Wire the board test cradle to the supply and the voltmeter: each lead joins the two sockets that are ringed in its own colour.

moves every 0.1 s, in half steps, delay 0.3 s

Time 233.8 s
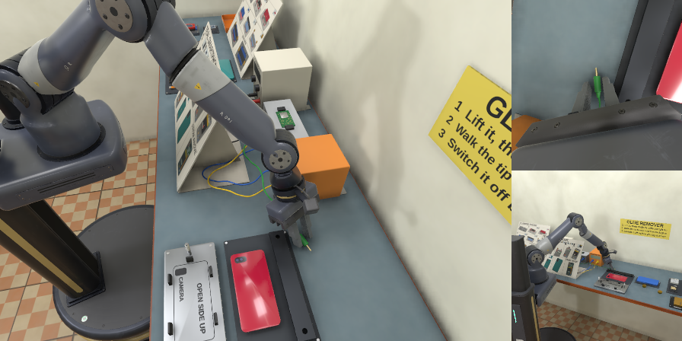C548 R529655330527591469425500433024e457541367

hold
hold
R496502499
hold
hold
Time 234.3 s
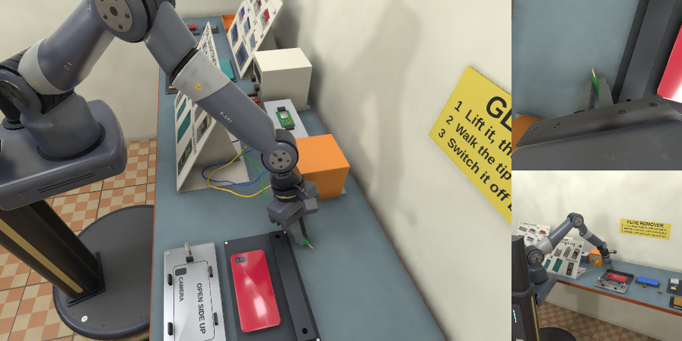C548 R530655331527591470425500433010e457541367

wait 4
R492482499497496506500
R488460500492492511500
R481434510490492515500
R469422522489496519500
R456420543491500523500
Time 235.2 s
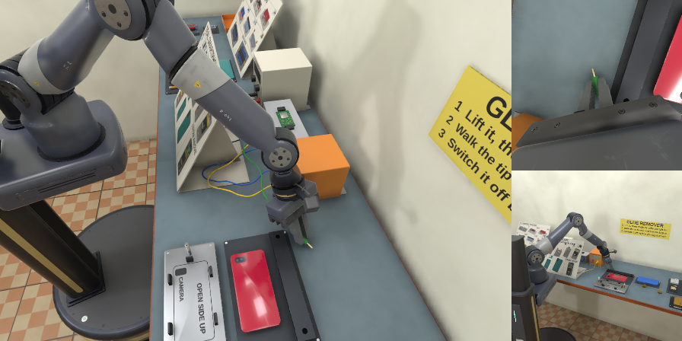C548 R529653330526591469427497432010e457540367

R447432564491504523500
R445448582491504521500
R446462590493504519500
R449474596493504519500
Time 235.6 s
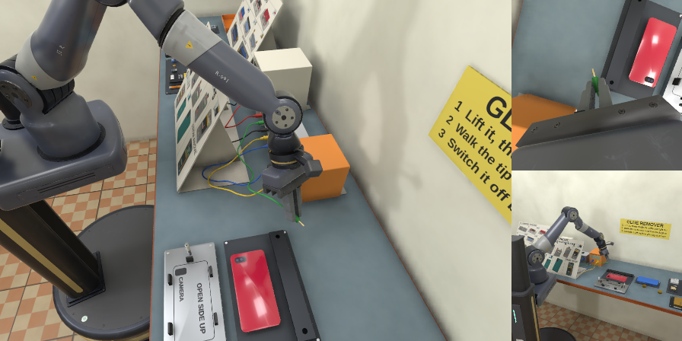C548 R522638337513592463430482431010e451530373

R450482602494502515500
R454490605494500513500
R456494603496500514500
R458498603496500512500
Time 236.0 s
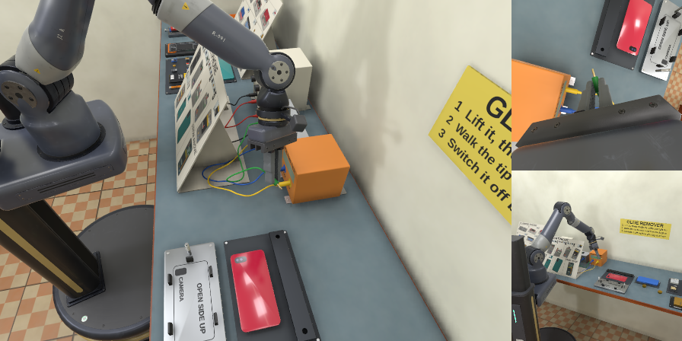C548 R511630356500590457432468434010e446523385

R460498606495498509500
R462500604495498509500
R464502604495496509500
R466502603495496509500
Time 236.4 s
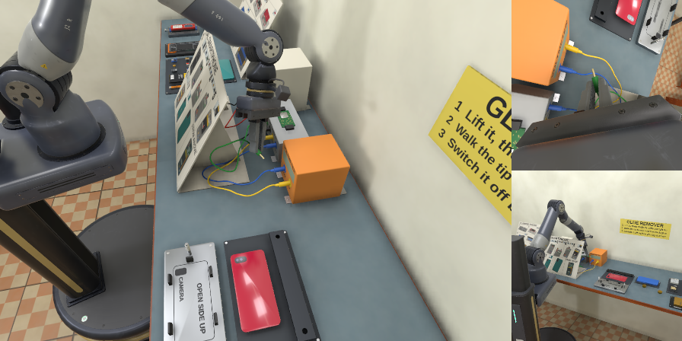C548 R501629379492588453436460435010e443520397

R466502604495494507500
R468502605495494507500
R470502605495492505500
R474502606495490505500
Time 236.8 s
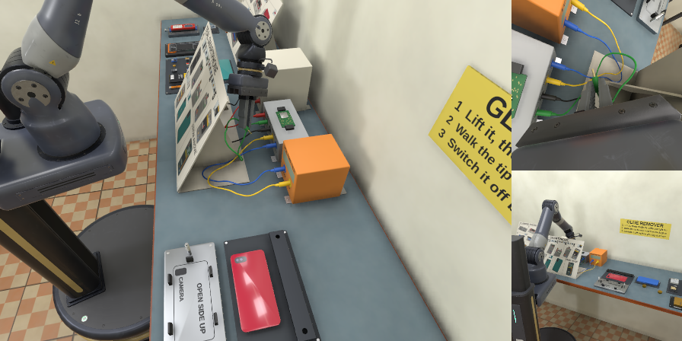C548 R494629402488585448441452435010e442521410

R474502604495490505500
R476500604493488505500
R478500604493484505500
R480500606492482503500
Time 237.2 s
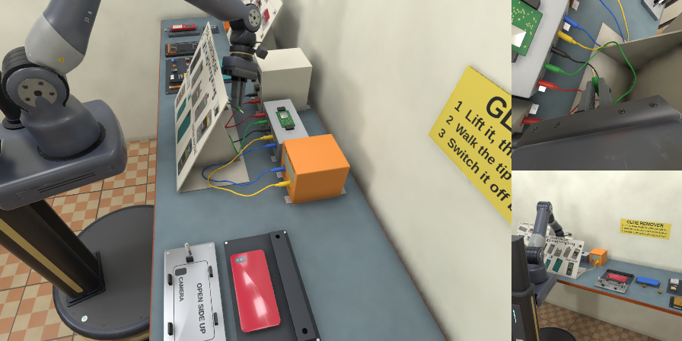C548 R488630425488582444448447433010e440525423

R482498605492480503500
R486498605490476501500
R490498604490470501500
R496500590488466498500
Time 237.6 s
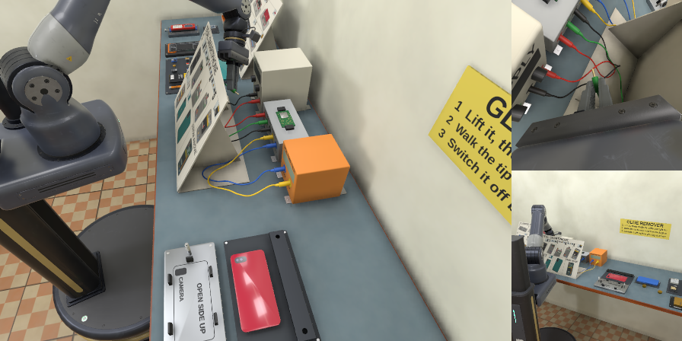C548 R483630448493578438457441431010e437532437

R500502575488464496500
R505506555488464496500
R509508538489464494500
R512514520489464494500
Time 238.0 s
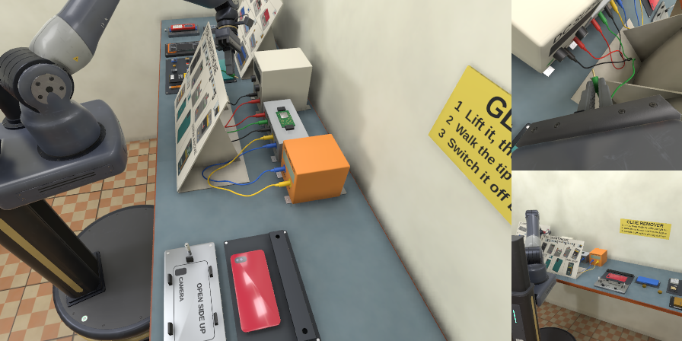C548 R482630469508572431474435429010e433542452

R513520506489462494500
R515526494489462492500
R518530484489464492500
R515534478489466492500
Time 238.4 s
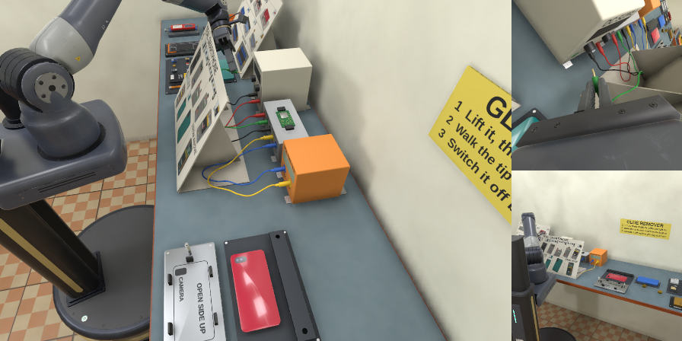C548 R484633477530565430491429430010e428547459

R513536476491468493500
R511530479491474493500
R508524483491480495500
R506516489492486497500
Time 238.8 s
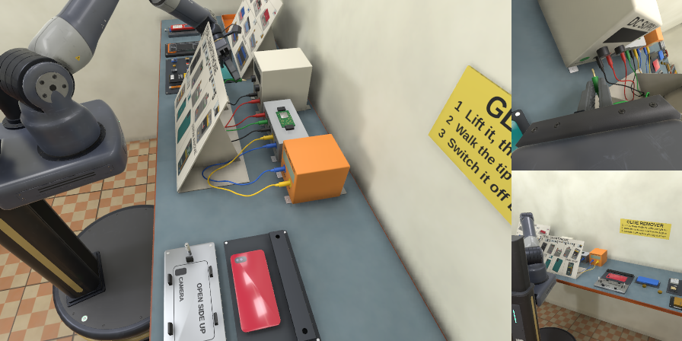C548 R488640474551557436505423436010e426547460

R503508494496492497500
hold
R501500496
R501498496500500500500
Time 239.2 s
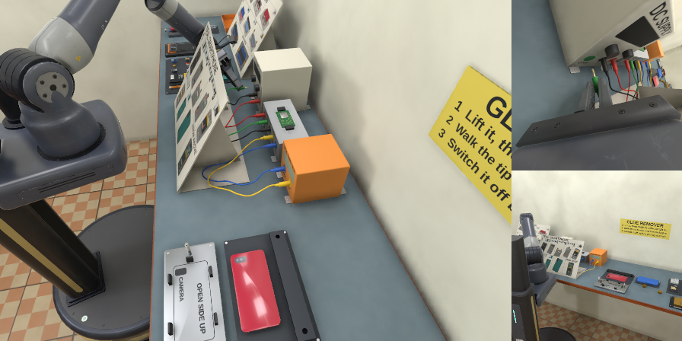C548 R489645471561551440511419442010e425548461

hold
hold
hold
hold
R501498496
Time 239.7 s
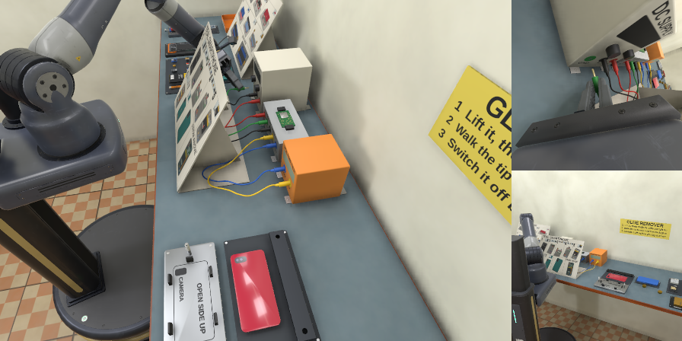C548 R490645471562551440511419442010e426548461

R501498494
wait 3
R506500497
R514500498
R520500499
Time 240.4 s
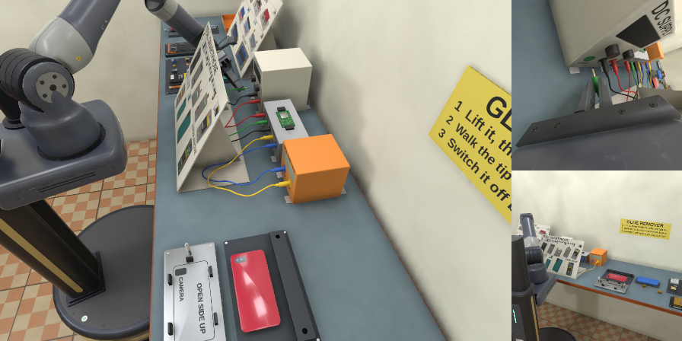C548 R490645471562551440511419442010e426548461

R522500501
R524500501
R524498501
R524496501
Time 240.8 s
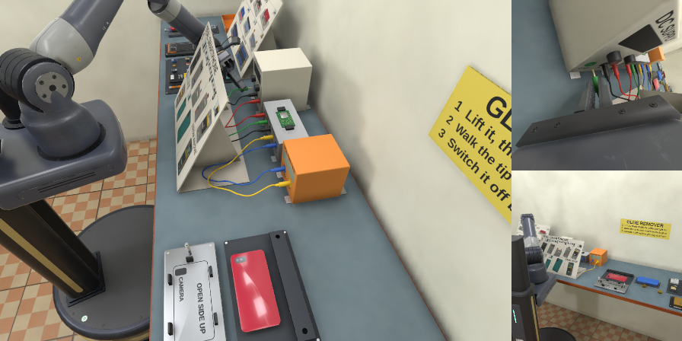C548 R493645471562551440511419442010e427549460

R526496501
R526498501
R528498502
R522498501
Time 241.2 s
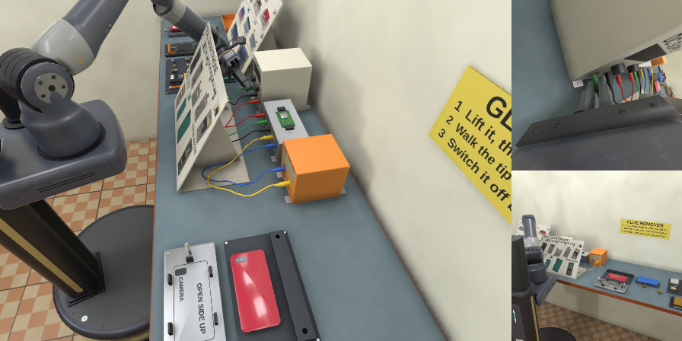C548 R497646472561552440512419442010e429551460

hold
R522498501
hold
R520498501
R510498497
R499498496
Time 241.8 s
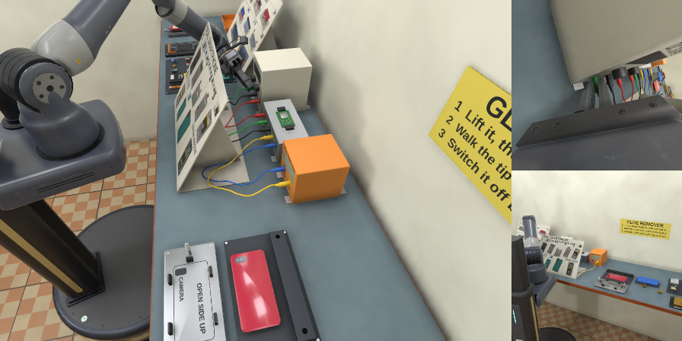C548 R499646472560552439511419442010e431553460

R497498496
hold
hold
R499496496498500500514
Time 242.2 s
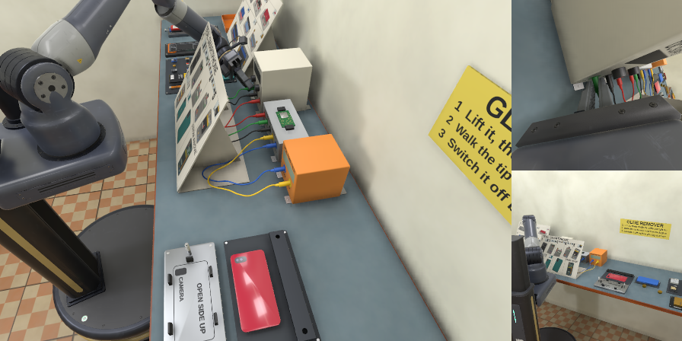C548 R499646472562551441511419442010e430552460

hold
hold
R498500498
hold
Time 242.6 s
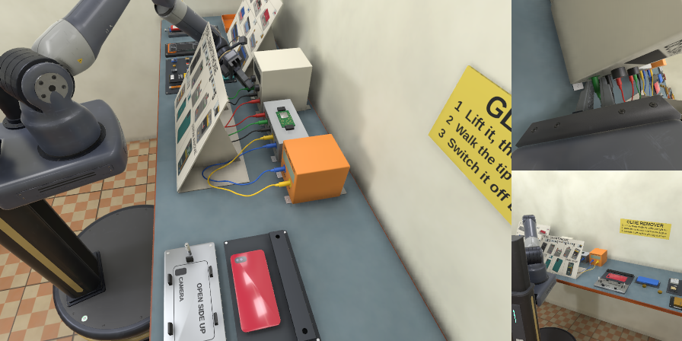C548 R499645472562551440511419443019e430552460

hold
hold
R481482508502500500510
R459466519
R440444524
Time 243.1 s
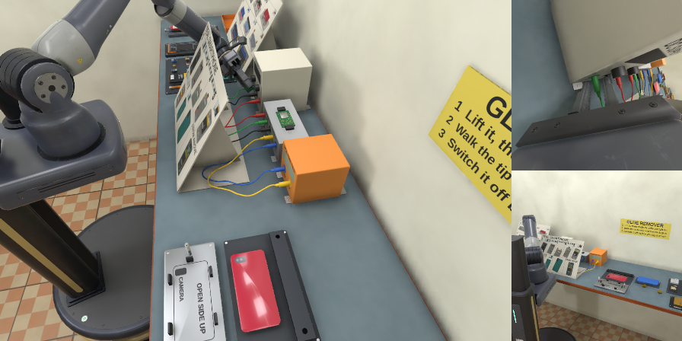C548 R498646472562551440511419443024e430552460

R432430525
R428424525
R428426523
R439436518
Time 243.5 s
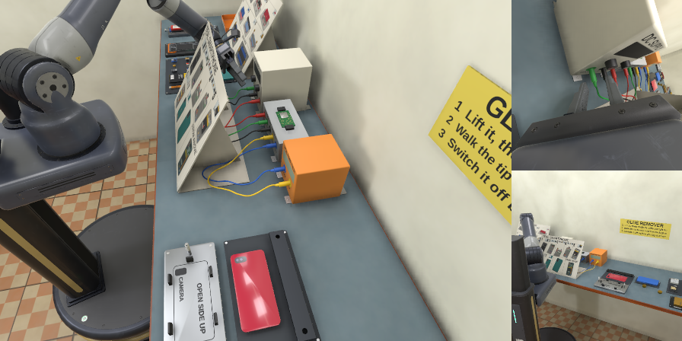C548 R491639475562551441512419442034e424546460

R456452512
R477474507
R492490501
hold
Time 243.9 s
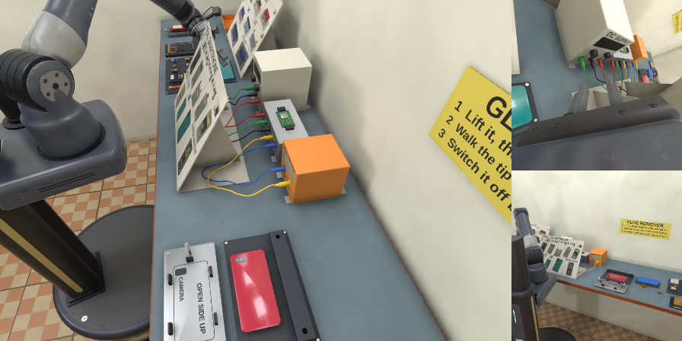C548 R476624481562551441512419442034e414536459

hold
hold
hold
hold
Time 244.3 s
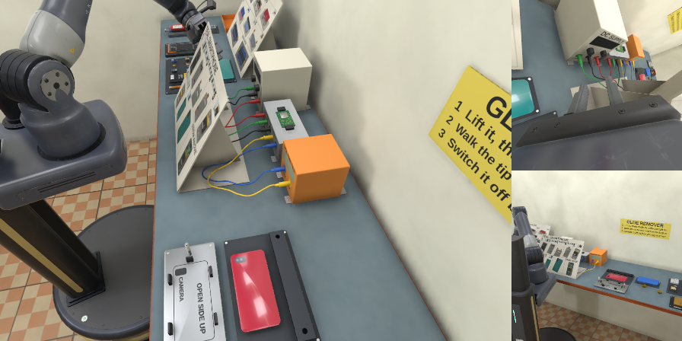C548 R473620482562551441512419442034e412534458

hold
hold
hold
hold
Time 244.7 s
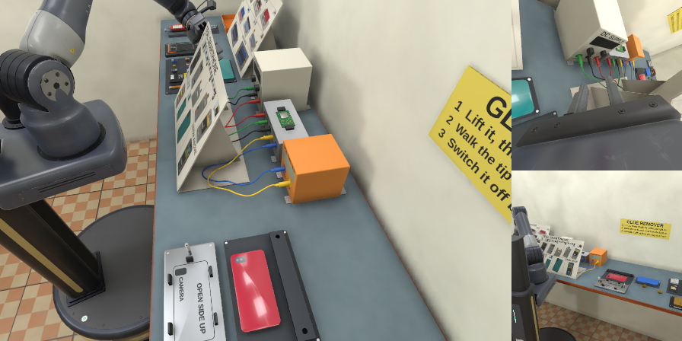C548 R473620482562551441511419442034e412534458

hold
hold
hold
hold
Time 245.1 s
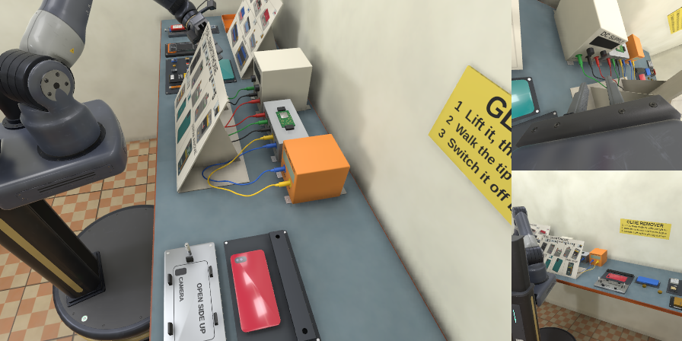C548 R473620482562551441511419442034e412534458

done
